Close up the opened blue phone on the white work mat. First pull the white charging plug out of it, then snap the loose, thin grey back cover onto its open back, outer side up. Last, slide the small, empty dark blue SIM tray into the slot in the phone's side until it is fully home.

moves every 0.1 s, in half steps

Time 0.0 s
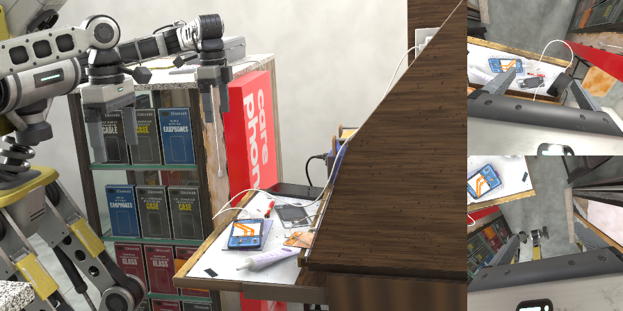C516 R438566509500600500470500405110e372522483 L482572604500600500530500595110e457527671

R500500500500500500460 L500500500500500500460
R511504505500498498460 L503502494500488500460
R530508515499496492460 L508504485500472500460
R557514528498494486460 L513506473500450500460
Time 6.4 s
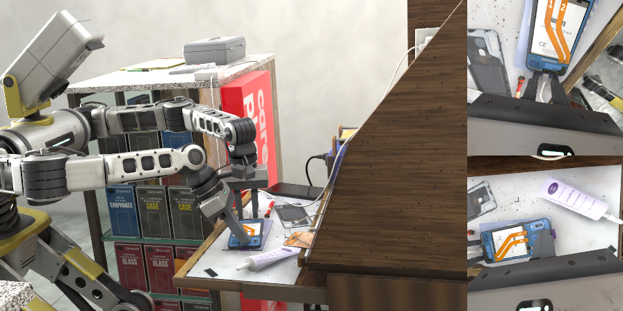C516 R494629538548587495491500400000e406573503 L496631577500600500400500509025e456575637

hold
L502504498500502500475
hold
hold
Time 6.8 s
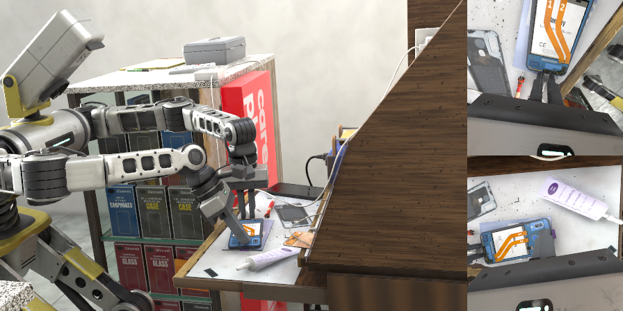C516 R494629538548587495491500400000e406573503 L495631577500600500401500510010e456575637

hold
hold
hold
hold
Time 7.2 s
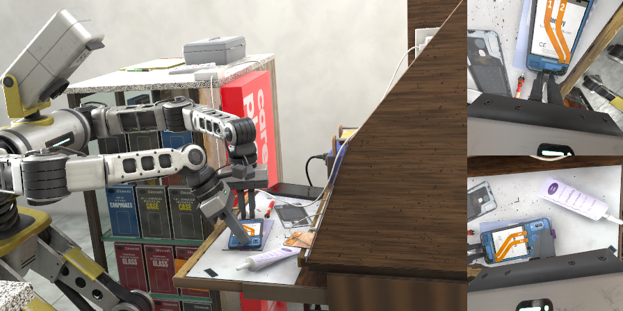C516 R494629538548587495491500400000e406573503 L496631577500600500401500510010e456575637

hold
L504504502
L503504508
R498524498 L504504517
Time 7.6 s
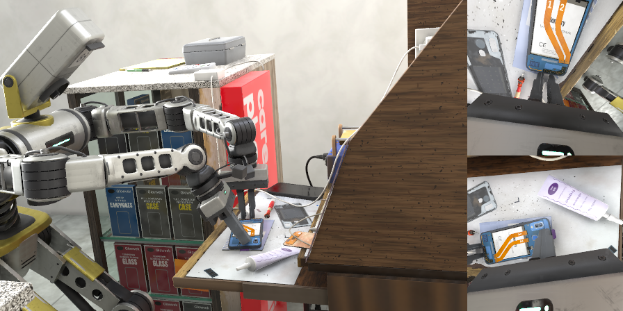C516 R494629538549587496491500400000e406573503 L495631578500600499401501510010e456575638

R498524496 L505504529
R497524490 L508504537
L510504541
R497524490 L505502527
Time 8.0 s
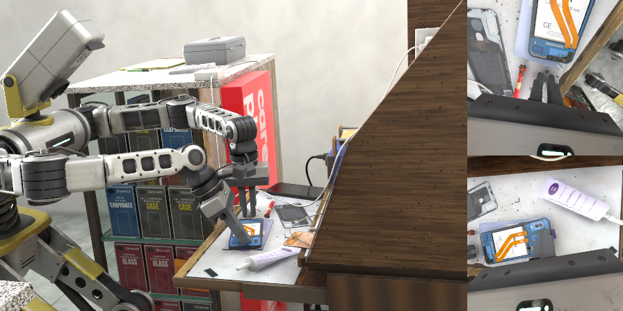C516 R494629538549587496491501400000e406573503 L496632584500600500401500510010e458575645

L504500517
L503500510
hold
hold
hold
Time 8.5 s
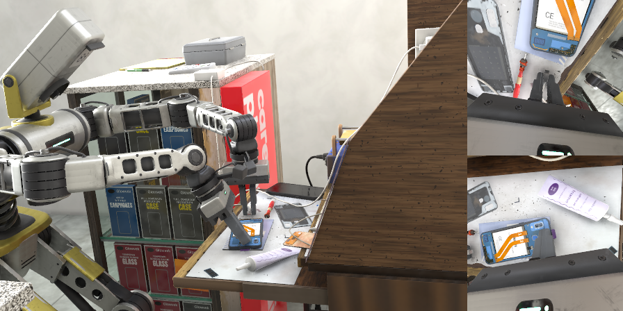C516 R494629538549587496491501400000e406573503 L497631586500600500401500510010e458575647

R497512492 L500502498500500502516
R495500491
R493478493 L500498500
R489454491500500502530 L502490500
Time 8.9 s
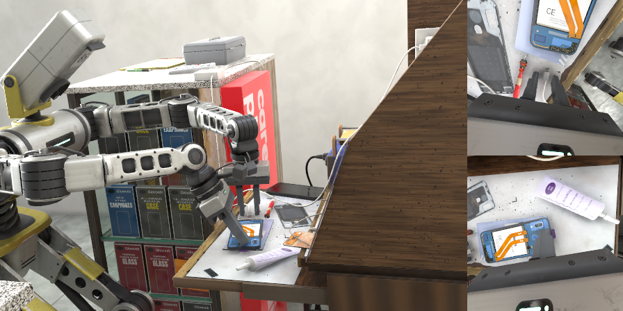C516 R493627537547588496490500400000e405572503 L497632586499600500401499510026e458575647

R476442479 L510474497494498499500
R462446466 L521466490486494498540
R456450461 L554480482464488498540
R462460466 L588498471444482500524
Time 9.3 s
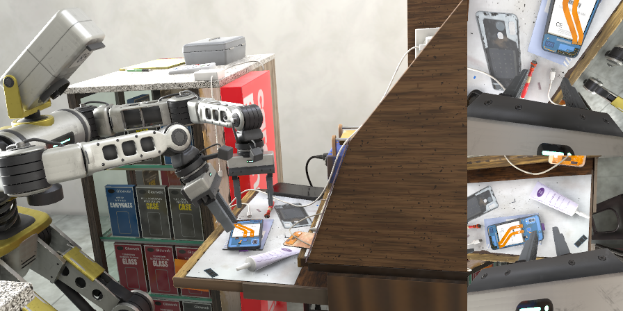C516 R486615530547588496491500400030e398567496 L503626584501599486400502505066e458574649

R476478479 L602500471436480501500
R491490491 L597492475437482501500
L568492485458488501500
L533498494478492500500
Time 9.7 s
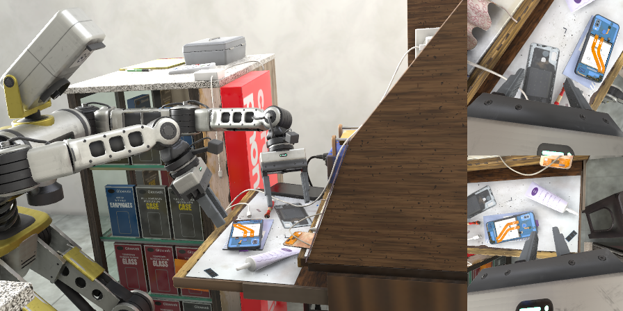C516 R483612527547588496491500400030e394566494 L522625579504585448400499492079e458581645

L512498497
hold
hold
hold
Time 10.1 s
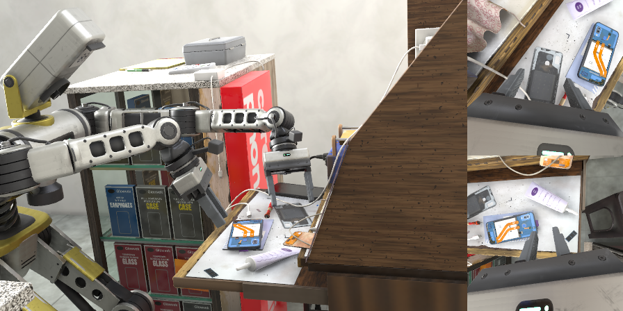C516 R483612527547588496491500400030e394566494 L523624579505583444400500491079e458581645

hold
hold
L498500500
hold
hold
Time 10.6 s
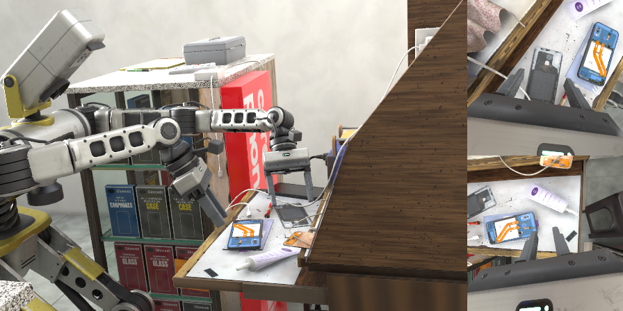C516 R483612527547588496491500400030e394566494 L523624579505583445400500491079e458581645

hold
L498510500
L498522500
L500528500
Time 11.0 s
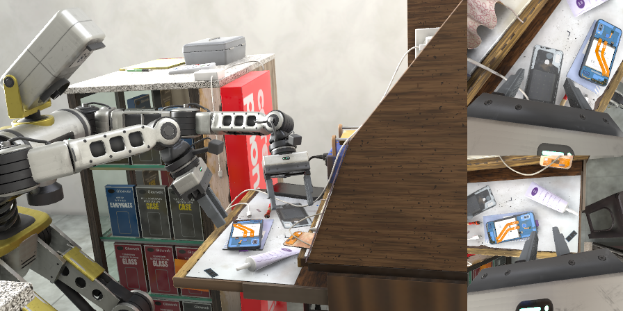C516 R483612527547588496491500400030e394566494 L523627579505583445400500491079e458583646

L500528498
L500522498
L500516500
L500508500
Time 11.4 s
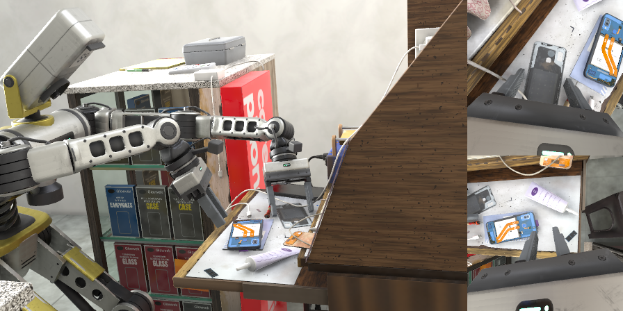C516 R483612527547588496491500400030e394566494 L523631579505583444400500491079e458585645

L500508500
hold
hold
L500508500500500500489
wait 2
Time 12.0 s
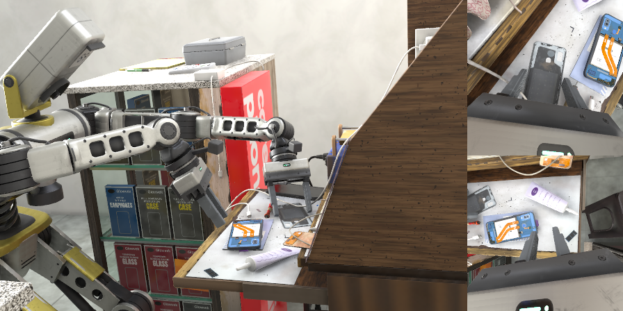C516 R483612527547588496491500400030e394566494 L523631579505583444400500491071e458585646

hold
hold
L498508500502500500496
hold
hold
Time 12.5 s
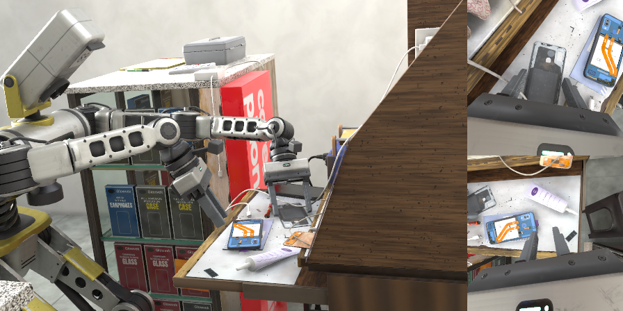C516 R483612527547588496491500400030e394566494 L523631579505583444400500490071e458585646

R502502502512512497500 L500500500
R503502506527526495500 L500490500
R503504508543540495500e487512489 L500474500
R503502512555552494500e480516484 L496462498
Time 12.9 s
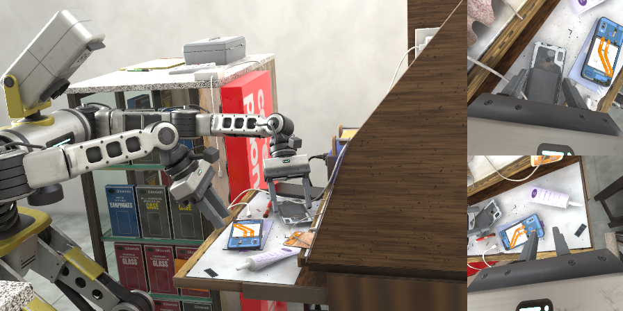C516 R483612529550587506468524408030e393568493 L523627579505583445400500491071e458583646

R503500510561556497500e480520484 L485462488498500500500
R501498512563554499500 L472470477
R501494512564554503500 L460478465
R499492510566552507500 L452480459500502500500
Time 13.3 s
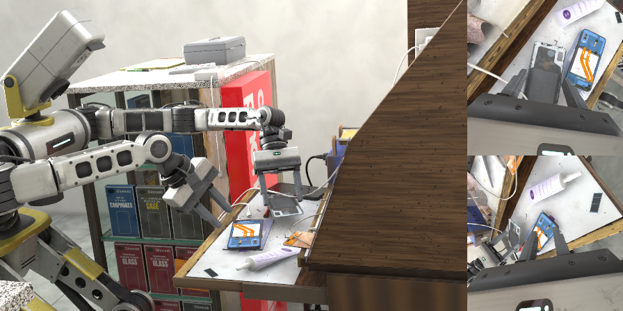C516 R484611532555580524437559450030e388572489 L516621573505583444400500491071e459581650

R497492510565550511500 L454478465500506502500
R495490510567548515500 L459474471500510502500
R495488510566546519500 L464474478500514502500
R493486507566544521500 L466472480498516500500
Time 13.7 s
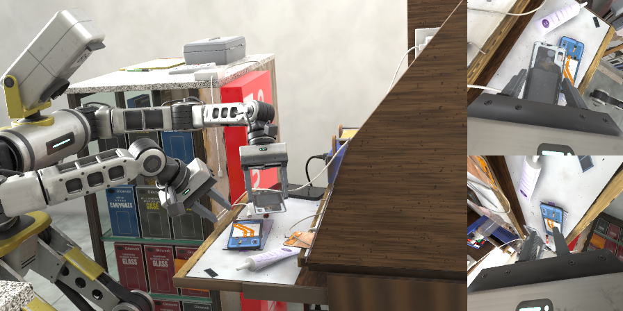C516 R483609534557570542420560508030e384577486 L507616567500583444400499499071e459579650

R491484505568542524500 L468472482498516500500
R491482505567540528500e481510490 L468470482498516502500
R490480503567536532500e483506492 L466472482500516502500
R488478503567534534500 L468472484498514502500
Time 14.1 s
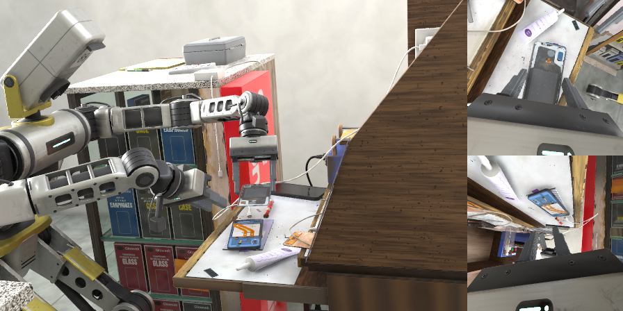C516 R480605534558557558420524555030e380579484 L500609563493582443401499511071e458577649

R484478500566532537500 L468470484498516500500
R484478500566528539500 L468470484498516500500
R482474498568524542500 L468470484498516502500
R482474496567522546500 L468470484498516502500
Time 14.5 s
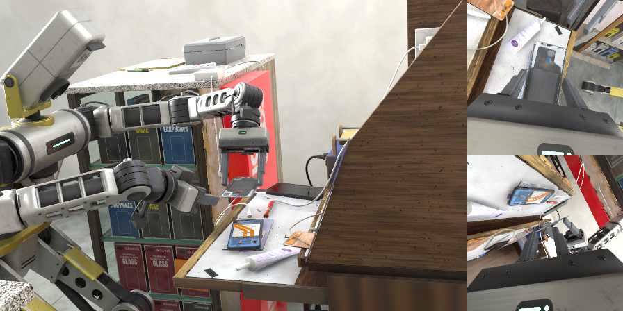C516 R477599534555542572436467569030e376582483 L493603559485581443403499523071e458574647

R481472494565520547500 L468470484498514500500
R477472493563516549500 L468470484496514500500
R477472491563512551500 L468470484496516502500
R477470489563508553500 L470468485496516502500
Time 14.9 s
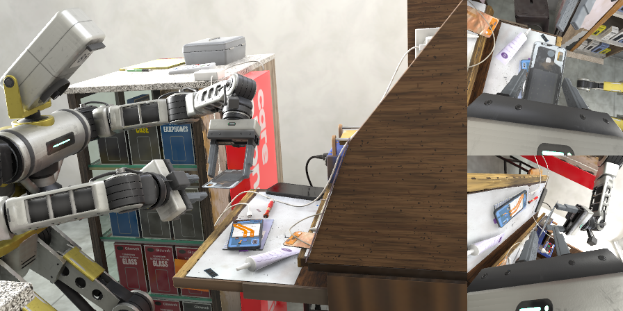C516 R472593532551525582466418546030e372584482 L486596556479579443406499534071e457572644

R473470487560504555500e486498496 L470468485496514502500
R475472487556502555500e488494497 L469468487496514502500
R486478498544502543500 L471472487498514502500
R497486510529500527500 L475476489498512500500
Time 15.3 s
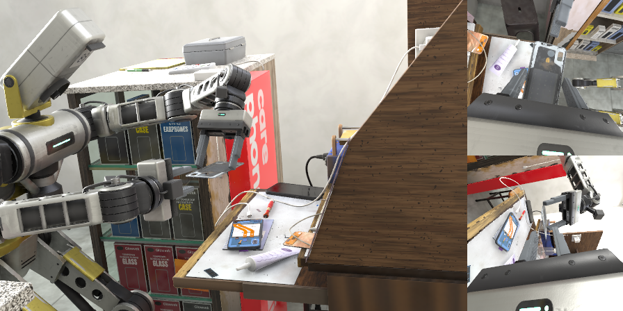C516 R468587531546511588501401512030e370584481 L479589553472578444410499544071e456569641

R501494512515498514500 L483484492498508500500
R503498508 L494492497
hold
L500500500
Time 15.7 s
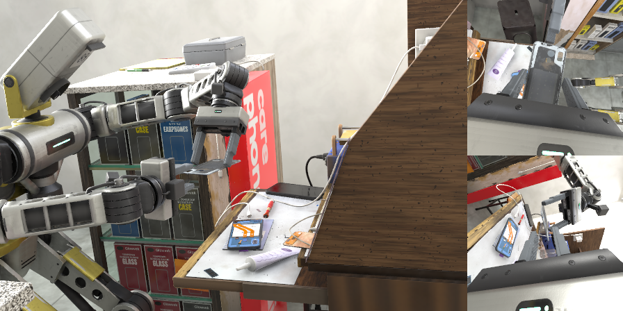C516 R468587532545509589504400508030e371584482 L478588552471577444411500546071e456568640

hold
hold
R503502508
R508502517
R513502526500502500500
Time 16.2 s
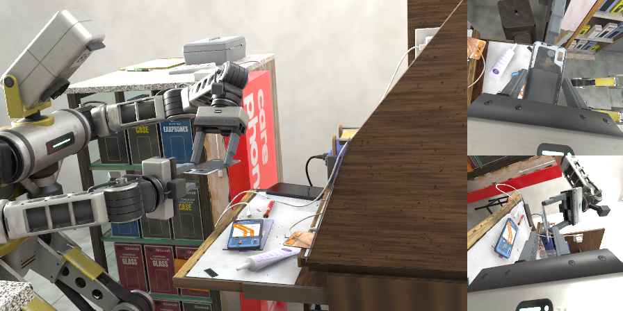C516 R469587534545509589504400508030e372584482 L478588552471577444411500546071e456568640

R515504532
R513504530
R510502519
R505500509
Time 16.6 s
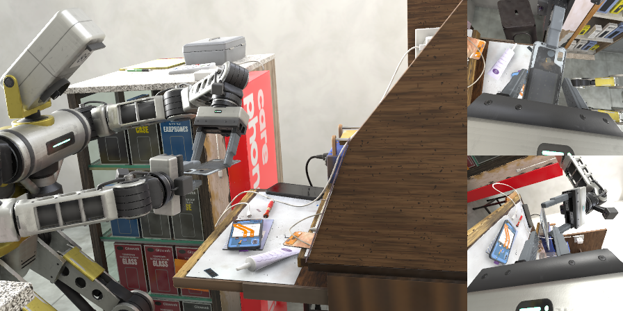C516 R472588540546509588504400508030e375585483 L478588552471577444411500546071e456568640

hold
hold
R500500500500500500470
hold
